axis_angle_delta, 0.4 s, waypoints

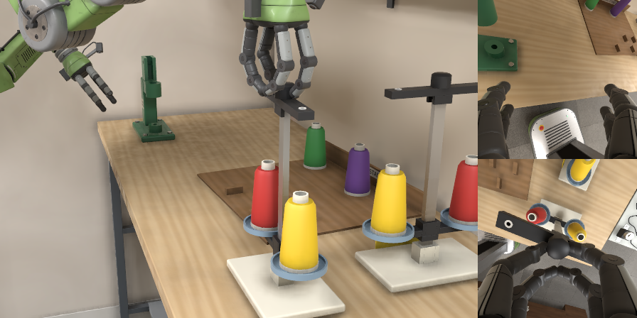R 349 -678 334, -1 0 -100, 19 -98 0, 24, tips 19 -19 147, 18 22 146, -18 5 142, -18 -6 142. L 346 199 147, 45 -47 -76, -32 -88 35, 126, tips 18 74 147, 18 -74 147, -18 -74 147, -18 74 147. Base. Camera -117 -1440 516, 45 84 -31, 88 -47 -1

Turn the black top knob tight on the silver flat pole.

right position: 0.1 1.1 0.0; rotation: -0.01 0.00 -1.00 31.7; gripper: 1.0; thumb: 0.0 2.4 -1.0; index: -0.1 -3.4 -1.6; middle: 0.0 -1.7 -0.9; ring: 0.0 1.7 -0.9
left position: 0.0 0.0 0.0; rotation: -0.77 -0.63 0.04 0.1
base: 0.0 0.0 0.0
